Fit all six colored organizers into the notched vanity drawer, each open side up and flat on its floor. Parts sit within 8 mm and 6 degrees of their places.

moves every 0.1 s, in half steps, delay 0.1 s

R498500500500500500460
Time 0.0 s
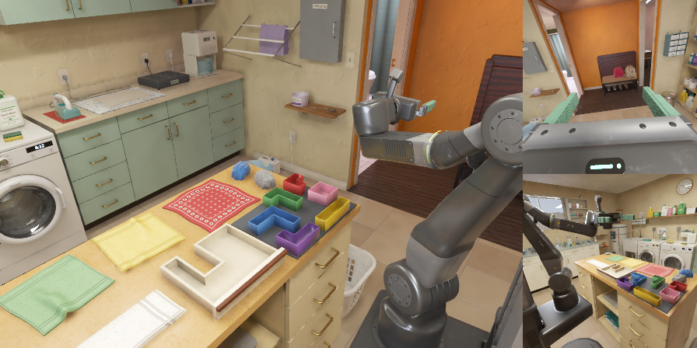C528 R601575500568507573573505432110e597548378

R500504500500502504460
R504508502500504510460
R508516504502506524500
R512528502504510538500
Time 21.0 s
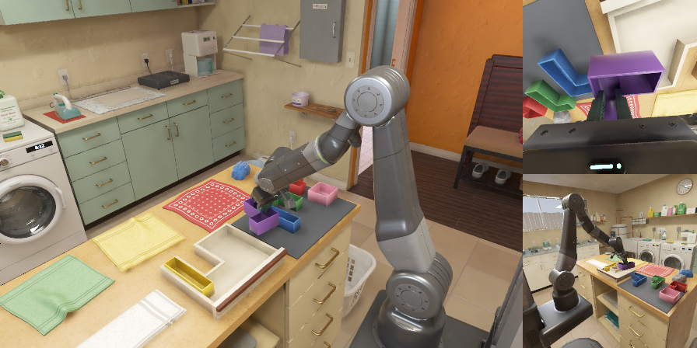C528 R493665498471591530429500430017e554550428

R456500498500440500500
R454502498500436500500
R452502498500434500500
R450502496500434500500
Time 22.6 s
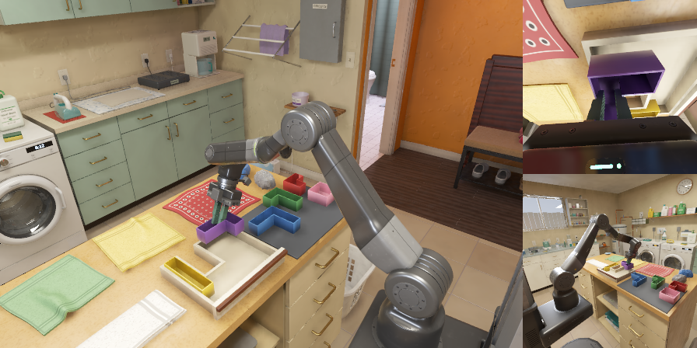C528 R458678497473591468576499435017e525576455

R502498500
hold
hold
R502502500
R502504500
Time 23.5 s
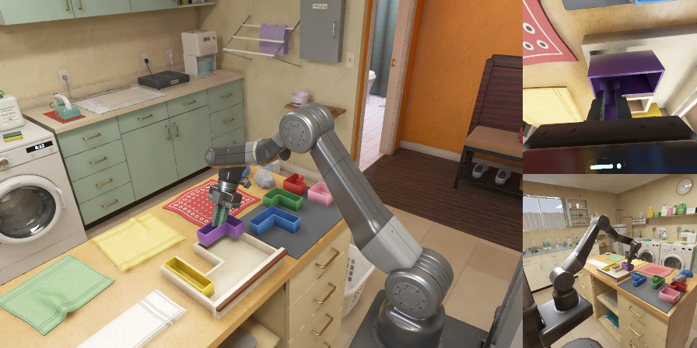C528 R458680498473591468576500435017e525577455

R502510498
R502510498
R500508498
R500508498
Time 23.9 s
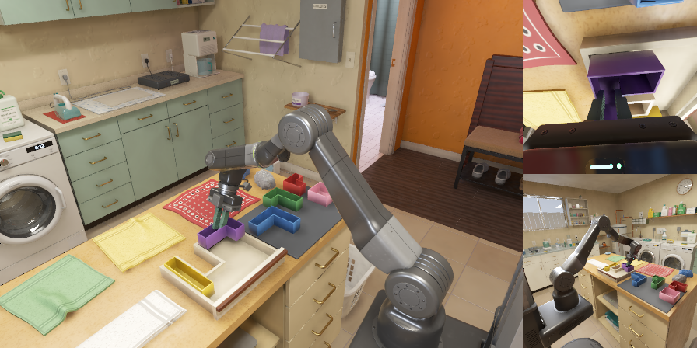C528 R458683498473591468576500435017e524578456

R502508500
R502508500
R502508500
R500510498
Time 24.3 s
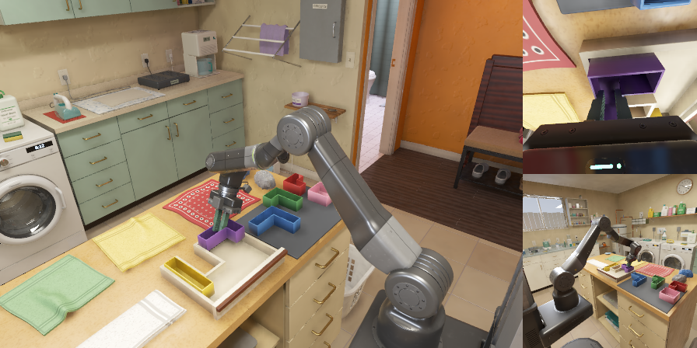C528 R458685498473591468576500435017e523579457

R500510500
R500510500
R502508500
R502508500
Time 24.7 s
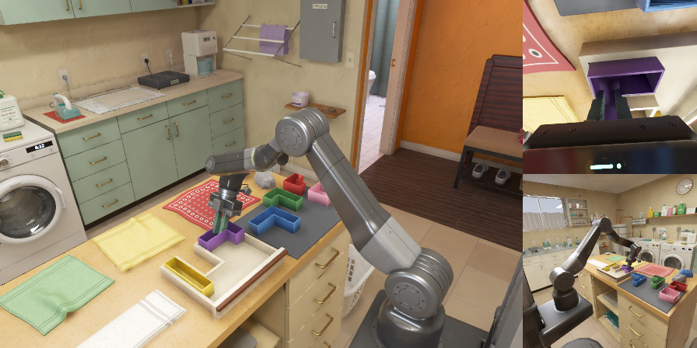C528 R458687498473591468576500435017e522580457

R500508500
R500510500
R500510500
R502508498
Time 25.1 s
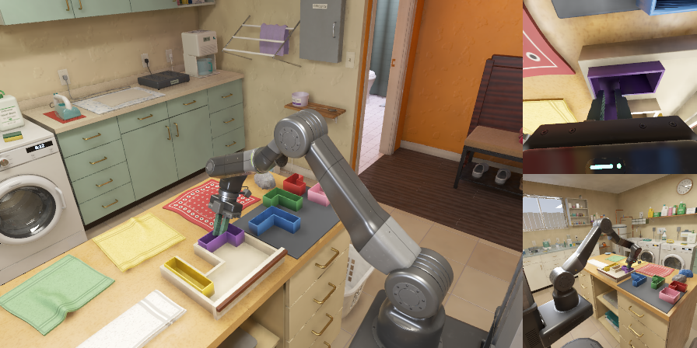C528 R458690498473591468576500435017e522582458

R502504498
hold
hold
R502500498500500500491
R502500498500500500491
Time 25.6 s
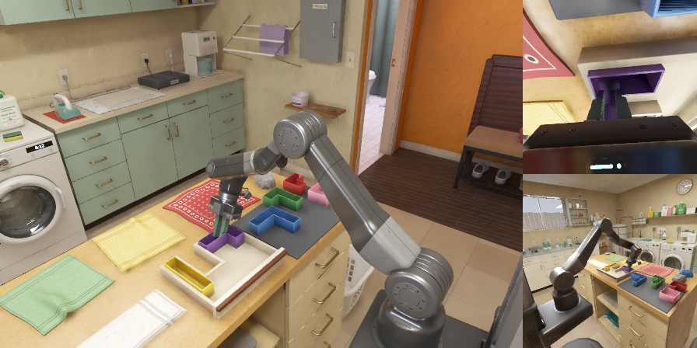C528 R458691498472591468576500435017e522582458

R502500498500500500491
hold
hold
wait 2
R502498500500500500503
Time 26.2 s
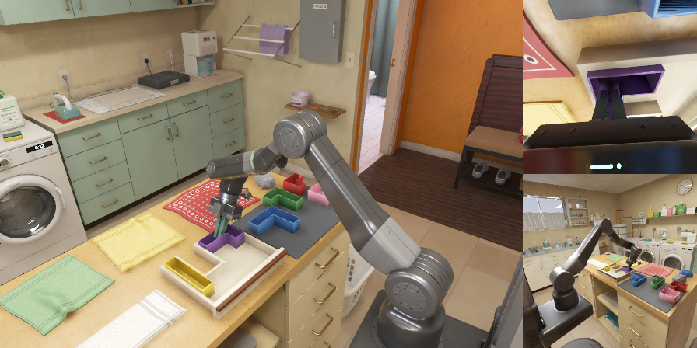C528 R458691498473591468576500435006e521582458

R502498500500500500503
hold
hold
R500486498
R500468498
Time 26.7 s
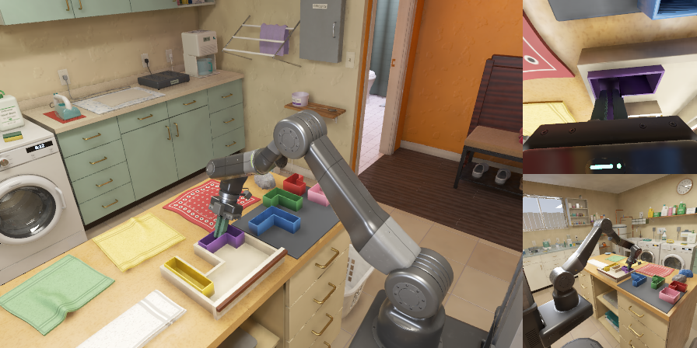C528 R458691498473591467576500435009e522582458

R502440500502500500503
R510418506504504500503
R536416526518518500495
R564428552532534500533
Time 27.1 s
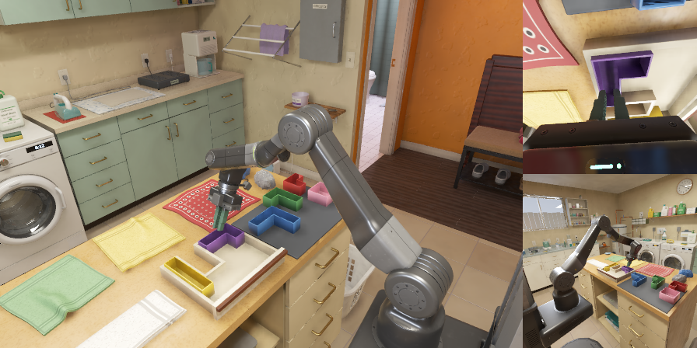C528 R459677500472592471574502433012e529573453

R582448566538544500500
R592468574540550502500
R600482578538554502500
R606488580532554502500
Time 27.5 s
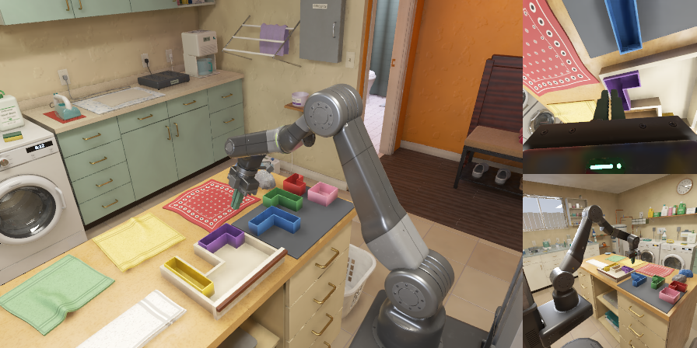C528 R477667514467594508548523415018e543560445

R610492582526554504500
R612494580520552506500
R612498578514552506500
R612500576508550508500
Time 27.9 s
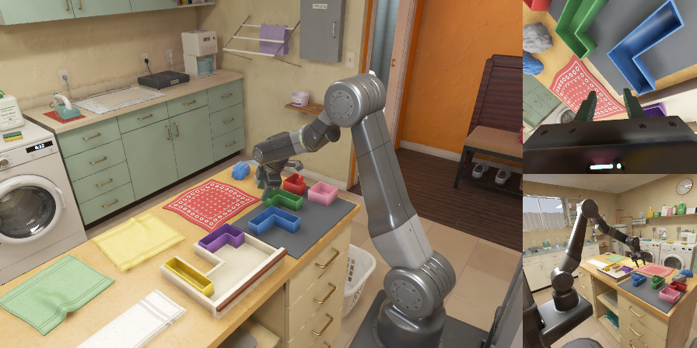C528 R501666532473590535511539409045e552557446

R612502574500548510500
R612504572494548514500
R612508570488548516500
R610512566482544518500
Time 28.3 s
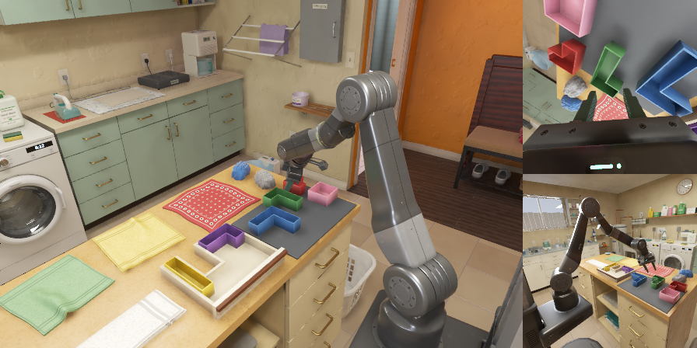C528 R525666548479588542475537411045e559558454

R608518564476542522500
R602522562472540524500
R586532552472534524500
R566540538474526520500
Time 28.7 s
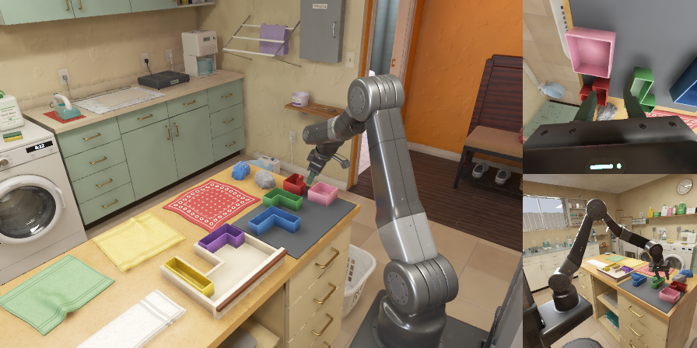C528 R548671562475592532443513419045e568565468

R540538522484516512500
R516528508494506506500
R502514498
hold
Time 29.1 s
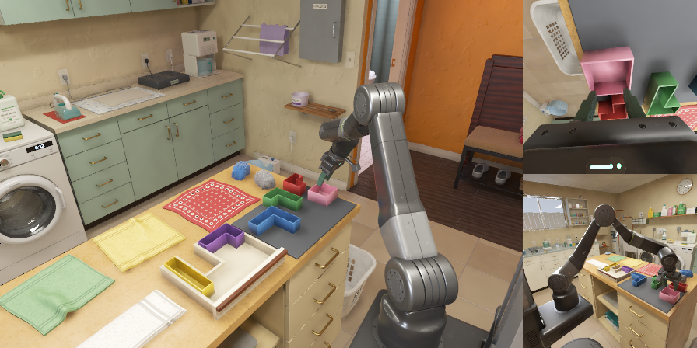C528 R555679566470592525435500424045e571570475

R502498498
hold
hold
hold
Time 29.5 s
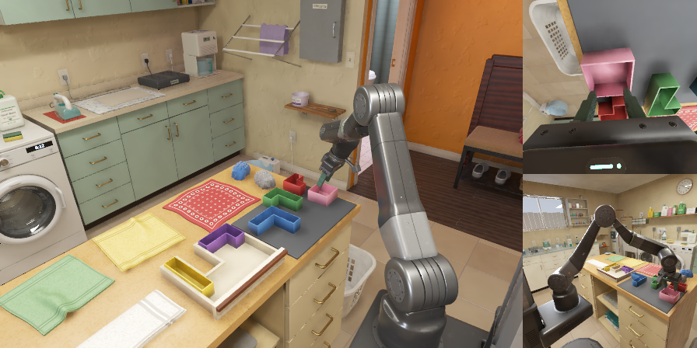C528 R555679566470592525435500424045e571570475

R500498496
hold
R500496496
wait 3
R500516498
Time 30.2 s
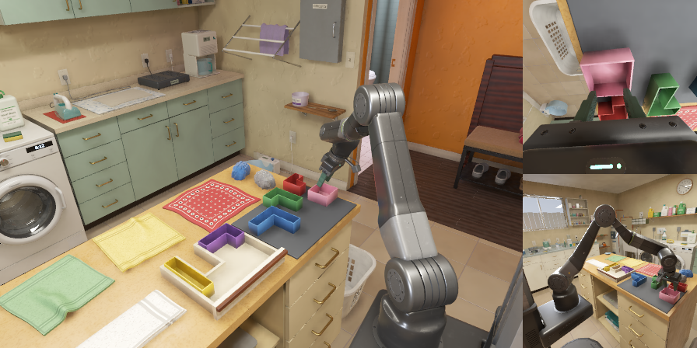C528 R555679566470592525435500424045e571570475

R500532498
R500542498
R502540498
R502532498
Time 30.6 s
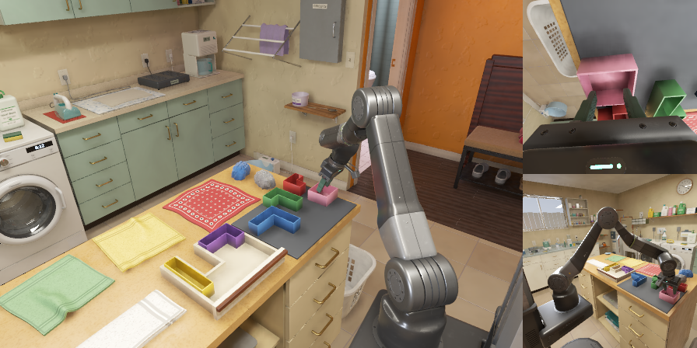C528 R555687566471592525435500424045e571574479

R500520498500500500520
R500510496
hold
hold
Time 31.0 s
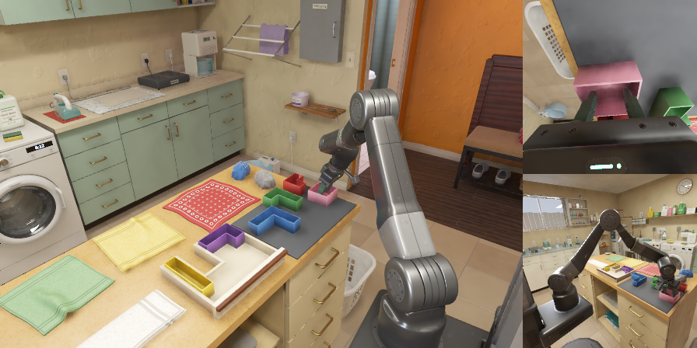C528 R555690566471592525435500424045e570575480

hold
hold
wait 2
R500484498
R500466498
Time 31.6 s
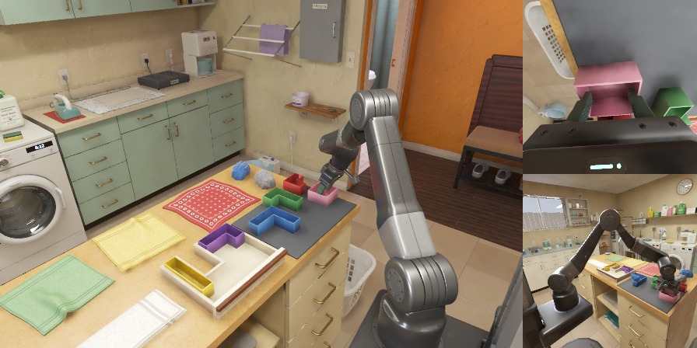C528 R555689566471592525435500424061e570575480

R498436496
R490414488
R464412464
R436426436
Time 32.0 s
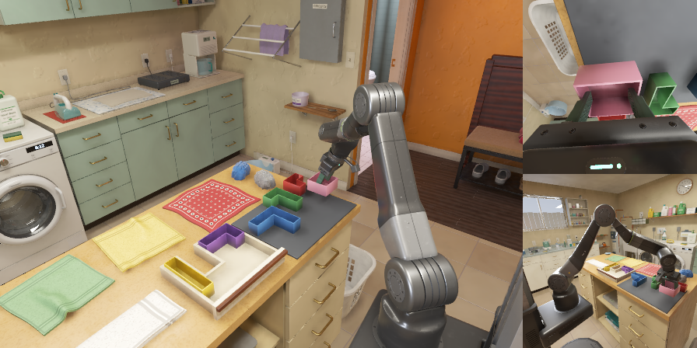C528 R552674563471592525435500424061e570567471

R416448418
R410468412
R408484410
R406488408
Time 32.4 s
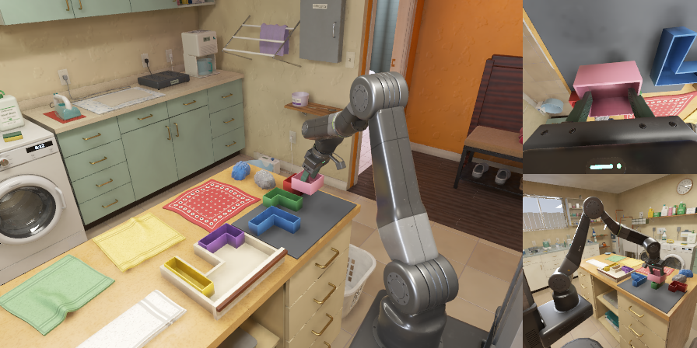C528 R532666545471592525435500424061e564558455

R406492406
R406494408
R406498408
R406500408
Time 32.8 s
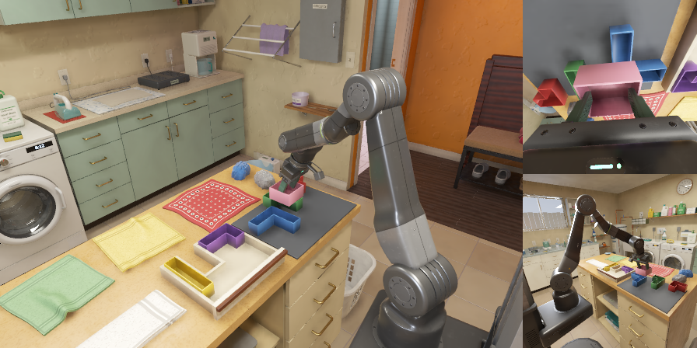C528 R511665526471592525435500424061e557554443

R406502408
R406502408
R406506408
R406510408
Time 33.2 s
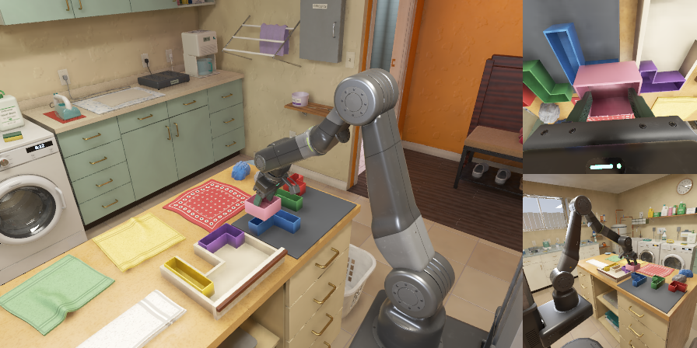C528 R490666506471592525435500424061e550553434

R406514408
R410520412
R422530424
R438538440
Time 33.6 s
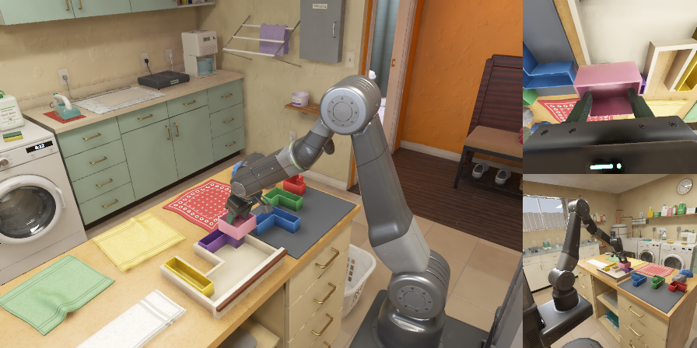C528 R471671488471592525435500424061e540556428

R464538462
R488532484
R500516496
hold
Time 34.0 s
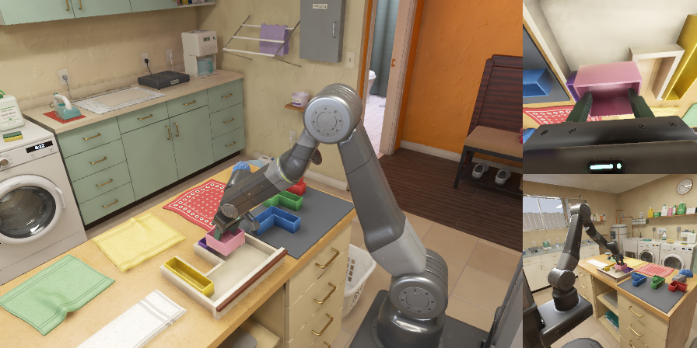C528 R466678483471592525435500424061e534559428

hold
hold
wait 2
R504498502
hold
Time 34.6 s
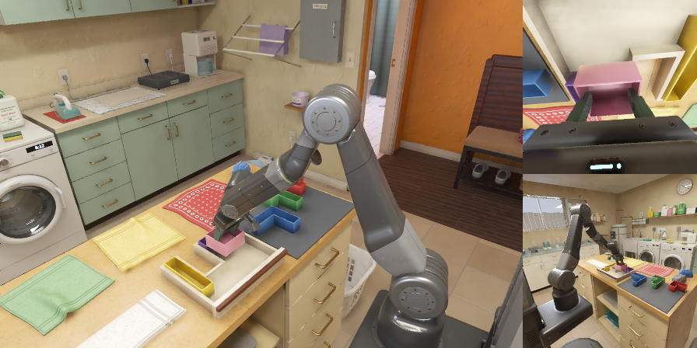C528 R466678483471592525435500424061e534559428

hold
hold
R502500500
R500504500
R500508500
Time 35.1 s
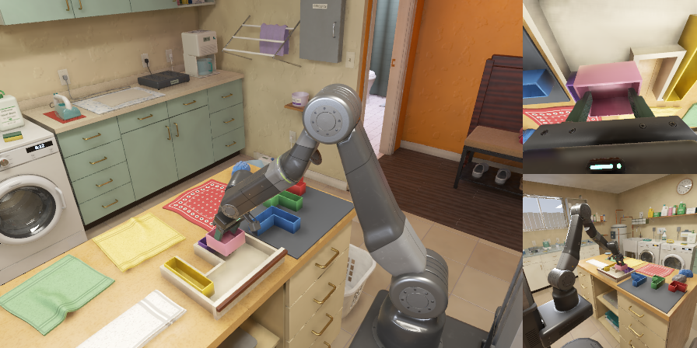C528 R466678483471592525435500424061e534559428

R502508500
R502508500
R502508500
R502510500
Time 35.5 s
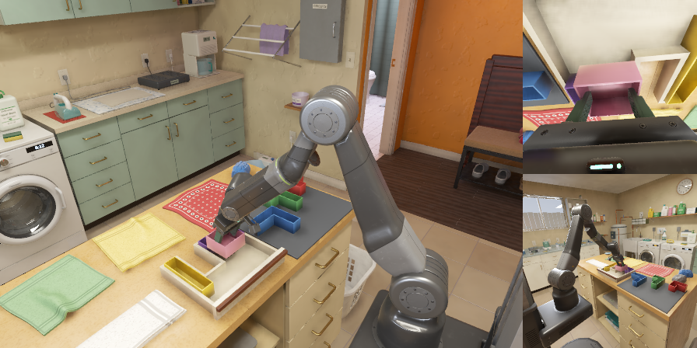C528 R466681483471592525435500424061e533560429

R502510498
R502510498
R502508500
R502508500
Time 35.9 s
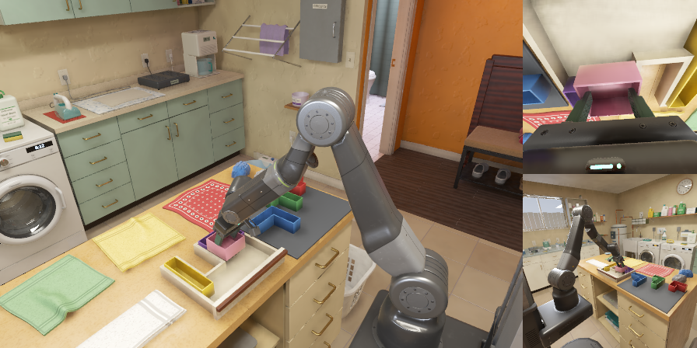C528 R466683483471592525435500424061e531561429

R502510498
R502510498
R500510500
R500510500
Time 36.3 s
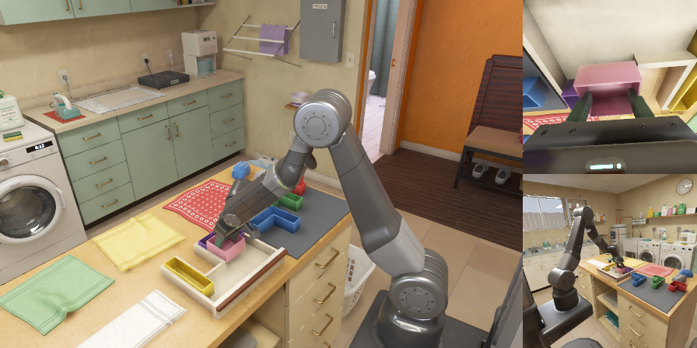C528 R465686483471592525435500424061e530562430

R500508500
R500508498
R500508498
R500510500
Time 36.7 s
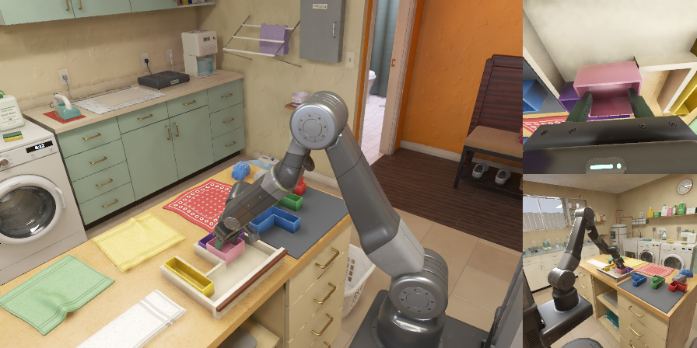C528 R465688483471592525435500424061e528563431

R500510500
R500510500
R500508498
R502506500
